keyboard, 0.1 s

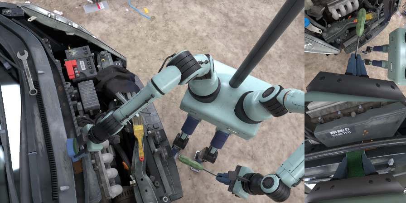R -196 1008 300, -61 77 -19, 30 0 -95, 42. L 346 979 197, -42 86 29, 45 -8 89, 5. Camera 1982, 8 89 46, 100 -9 0

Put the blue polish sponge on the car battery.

R> a1 r11 x2 L> x5
